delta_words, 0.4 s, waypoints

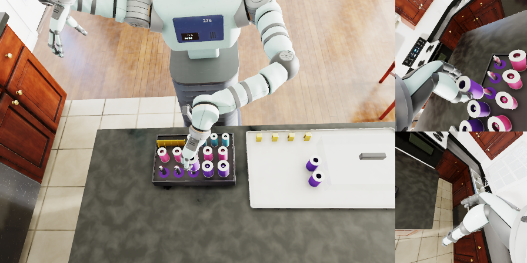R -430 580 633, 0 100 0, -58 0 -82, 81, tips 13 -10 103, 18 89 104, 3 90 105. L -104 869 368, 0 100 0, 51 0 86, 33, tips 13 -16 105, 18 -62 106, 3 -62 105. Base. Camera 1046, -8 88 47, 100 10 0

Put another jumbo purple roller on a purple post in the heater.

R right 1 ccw 1 L left 10 down 6 away 4 tipaway 0 close 14t503486497i499510498m500502500 B500500500
